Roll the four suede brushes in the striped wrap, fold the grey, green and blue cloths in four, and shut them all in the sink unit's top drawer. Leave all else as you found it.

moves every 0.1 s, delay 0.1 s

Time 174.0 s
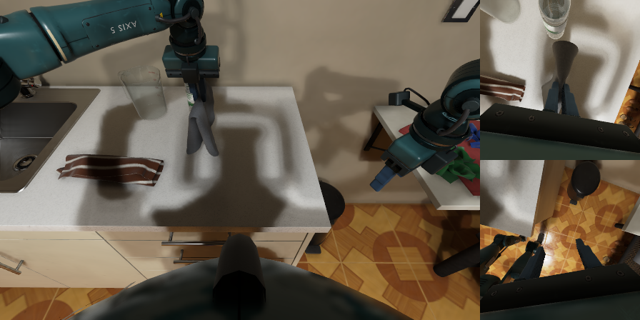C548 R578597324500600508587496549061e632529268 L475583379500598521600500499008e424533312 E500548

L480509506500501498500
L479511505500501497500
L479512504500501496500
L478513503500501496500
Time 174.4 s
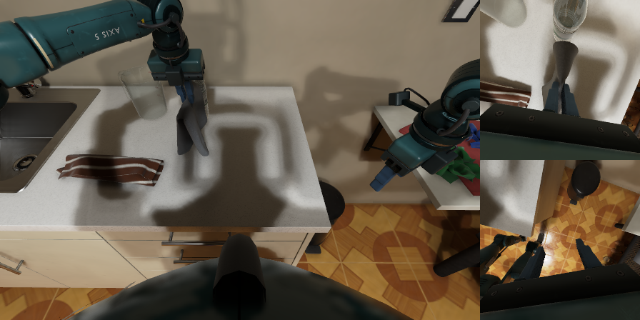C548 R578597324500600508587496549061e632529268 L464588381506598520600495498008e417536310 E500548

L479513503500501496500
L479513503500500497500
L480513504501500497500
L481512504501501496500
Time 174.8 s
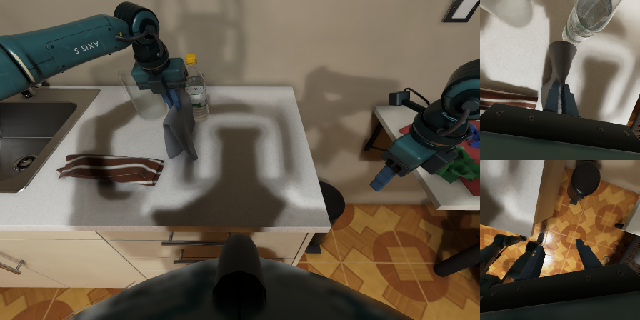C548 R578597324500600508587496549061e632529268 L456593383510597521600490497008e411540307 E500548

L481513504500501496500
L481513504500501496500
L481514504500501496500
L481513503500501495500
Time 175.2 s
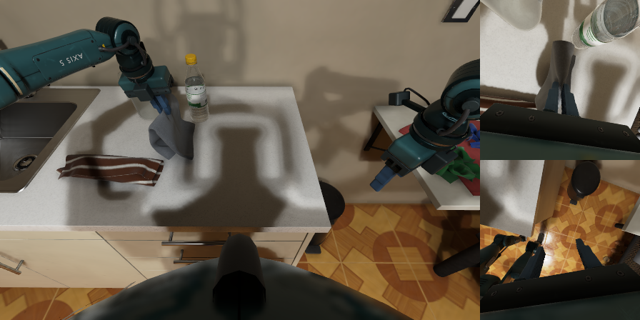C548 R578597324500600508587496549061e632529268 L446600385517596521599484496008e407544305 E500548

L482514503501501495500
L482514503501501496500
L482513503501501496500
L482512502500501496500
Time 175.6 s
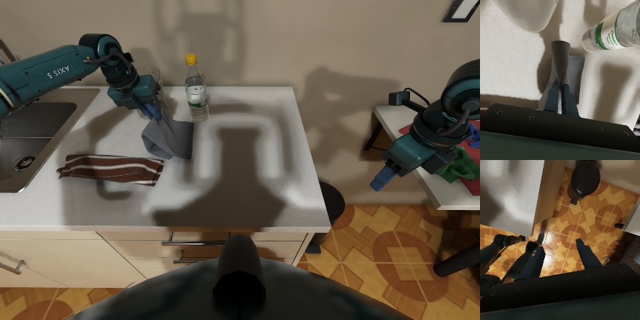C548 R578597324500600508587496549061e632529268 L438606386524595522597477494008e403548303 E500548

L482513502500500496500
L481513502501500497500
L480512502501501497500
L480512502501501496500
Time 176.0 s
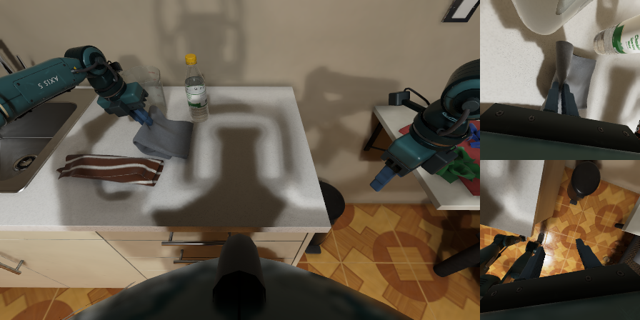C548 R578597324500600508587496549061e632529268 L431611386528593522596473493007e402552301 E500548

L480513501501501496500
L480512501501501497500
L481512501501501497500
L483511501501501497500
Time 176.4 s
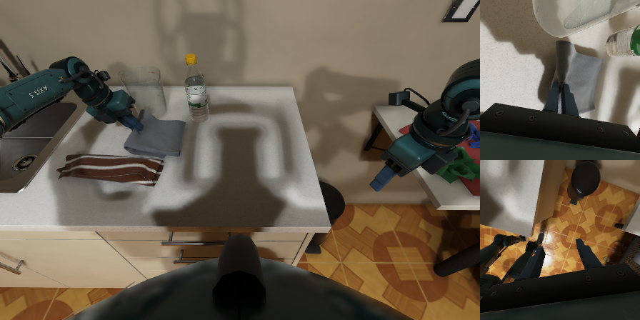C548 R578597324500600508587496549061e632529268 L422616387533591523594468491007e402555300 E500548

L485509501501500497500
L487507501501500498500
L491506500
L495503500
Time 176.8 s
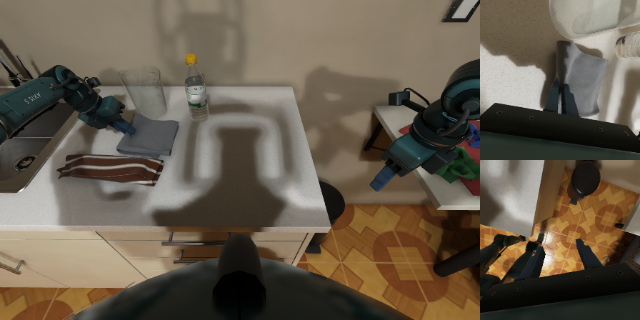C548 R578597324500600508587496549061e632529268 L415620387537590524593464490007e404558301 E500548

L498501500500500499500
hold
hold
hold
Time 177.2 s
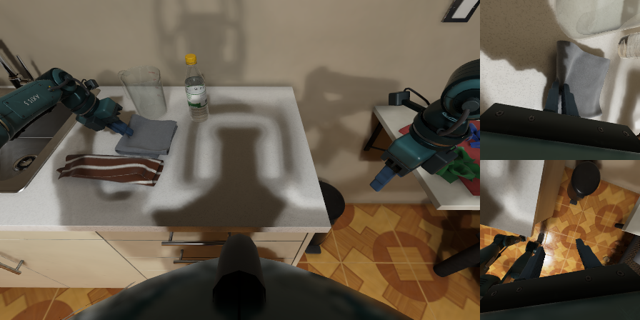C548 R578597324500600508587496549061e632529268 L415621387538589524593464490007e404558301 E500548

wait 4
L500500500500500500522
hold
hold
hold
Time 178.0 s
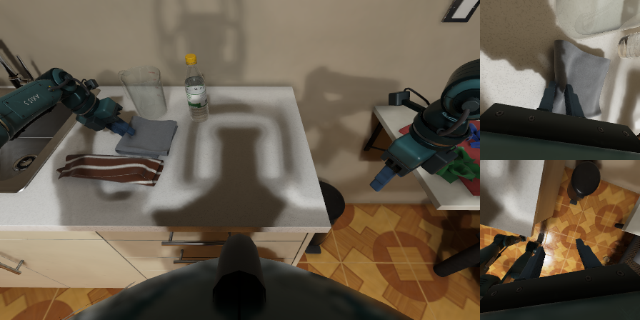C548 R578597324500600508587496549061e632529268 L415621387538589524593464490028e404558301 E500548

hold
hold
L498497500
L495494499
L492492499
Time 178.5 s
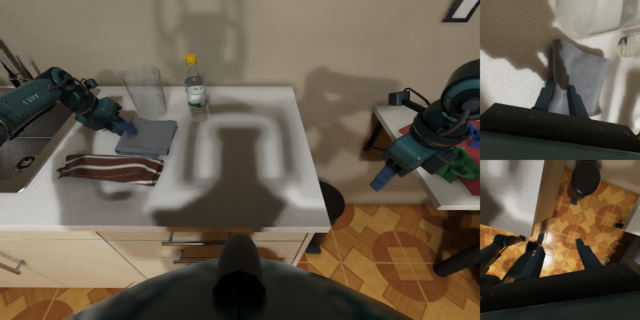C548 R578597324500600508587496549061e632529268 L414620387538590524593464490029e403557301 E500548

L491490498
L491489498
L492488498
L494487498
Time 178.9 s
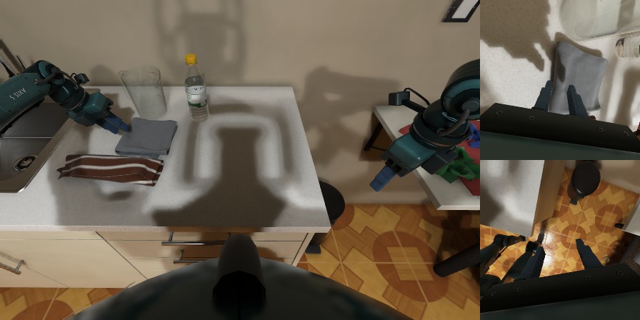C548 R578597324500600508587496549061e632529268 L410615386538589524593464490029e401555300 E500548

L495486497500500501500
L498484493499500503500
L502482489499499505500
L505480483498498508500
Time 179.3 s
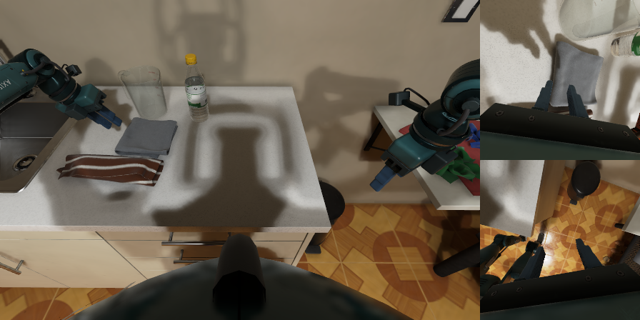C548 R578597324500600508587496549061e632529268 L409608383534591524594468491029e395551296 E500548

L506479477497498511500
L506481478497498510500
L505485482498498508500
L503492490499499505500
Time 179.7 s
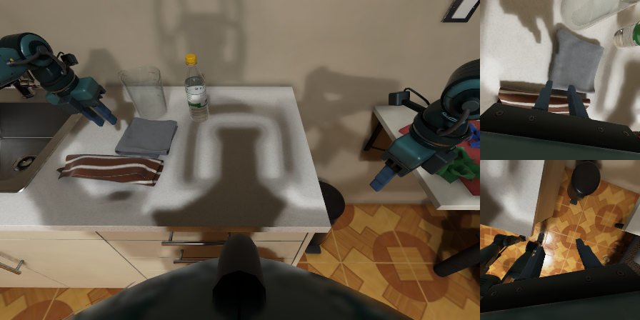C548 R578597324500600508587496549061e632529268 L412599374519596521598482495029e388545289 E500548

L501498497
hold
hold
E493501
E472501
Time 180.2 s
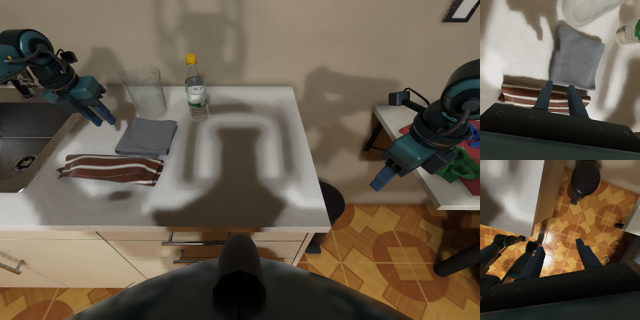C548 R578597324500600508587496550061e632529269 L411599373517596521598483496029e387545288 E500548

E441502
E407503
E380504
E364504
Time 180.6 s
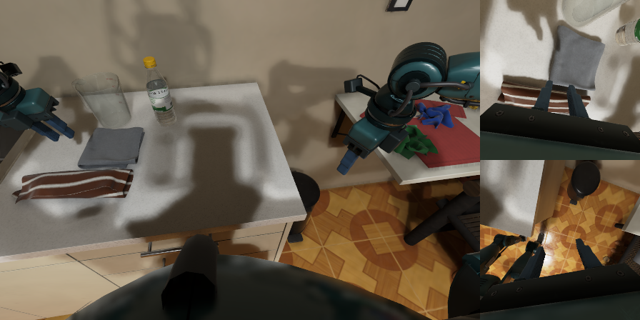C549 R542596344497600508565496576061e612529310 L370599333509596526594483530029e375545246 E480549

E361504
E369504
E391504
E423503
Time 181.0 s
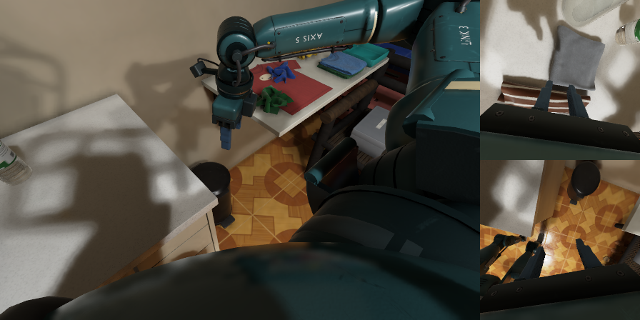C550 R475596348493600505513496599061e553529357 L337598244494596526563483576029e390544174 E447550

hold
hold
hold
hold
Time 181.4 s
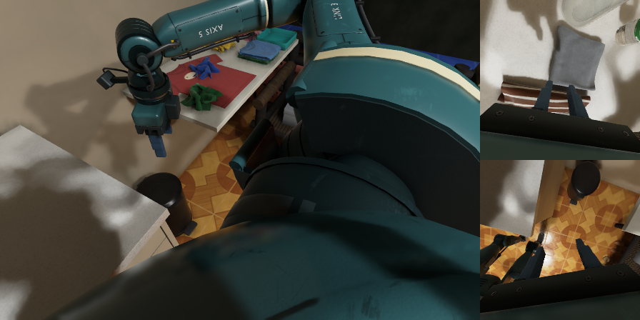C550 R459596343493600504498496600061e534529363 L337598220490596525551483584029e399544158 E438550

hold
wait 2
L509498502498499500500e502494495
Re501499500 L519496503495499501500
L527493504494499501500
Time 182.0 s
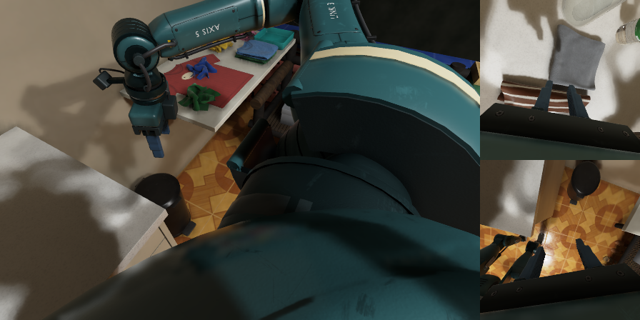C550 R459596343493600504498496600061e534528363 L341597221489597522550486585029e400541156 E438550

L532493504493499501500
L536494505492499501500
L537494506492499501500
L537494507494499500500
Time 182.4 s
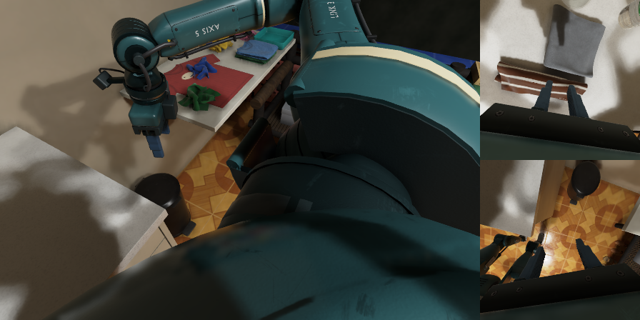C550 R459596343493600504498496600061e534528363 L354595223487598512549496587029e402539153 E438550

L537496508496499499503
L536499509497499498500
L537500511498500498507
L538500512499500498500
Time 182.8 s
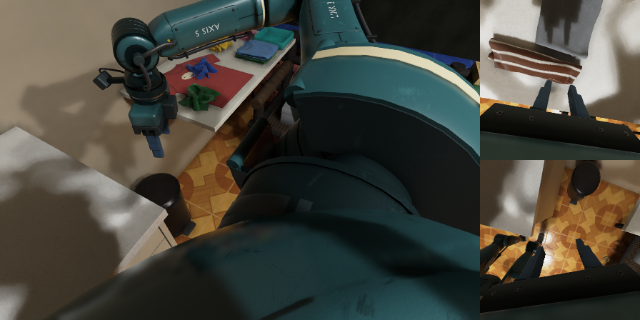C550 R459596343493600504498496600061e534528363 L371593227488599506548501588037e402538153 E438550

L538500513499500498506
L537500513499500498500
L534500512500500498505
L528500510500500498500
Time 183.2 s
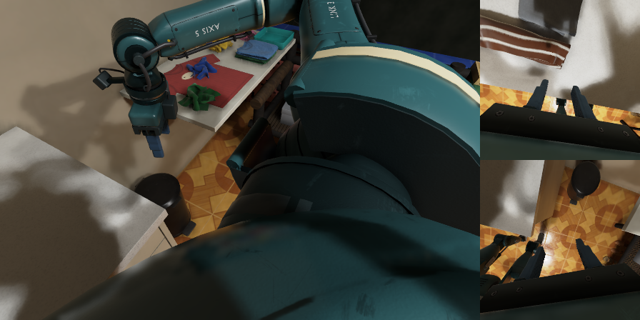C550 R459596343493600504498496600061e534528363 L389593233490599505548500588050e400538156 E438550

L521500507
L511500504
L503500502500501499500
hold
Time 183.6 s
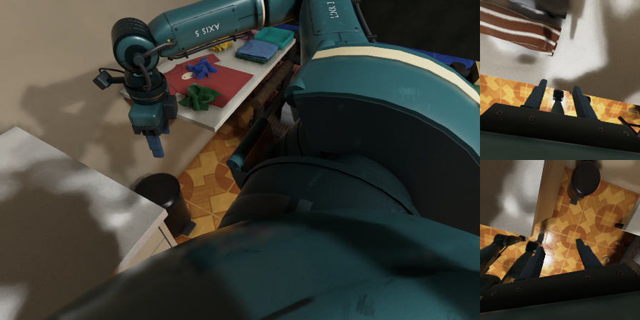C550 R459596343493600504498496600061e534528363 L395593235492600504548500588050e399538158 E438550

hold
hold
B500499500
B501497500
B501495500
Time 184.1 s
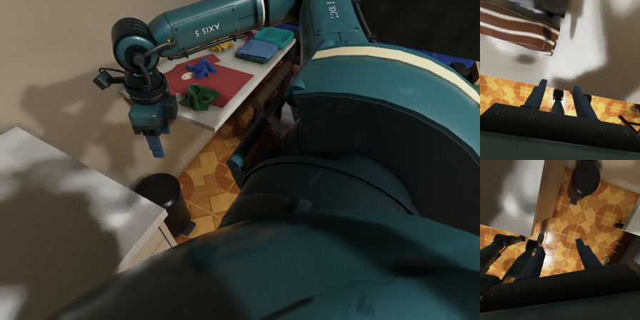C550 R459596343493600504498496600061e534528364 L395593235492600505548500588050e399539159 E438550

B502493499
B502491499
B503489499
B503487499
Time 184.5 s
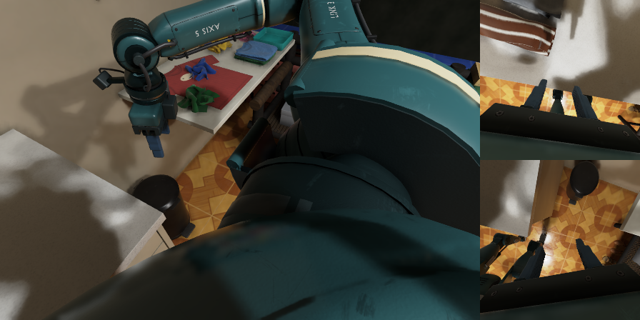C550 R459596343493600504498496600061e534528364 L395593235492600505548500588050e400539159 E438550

B504485499
B504483499
L500500500 B504481498
B505479498
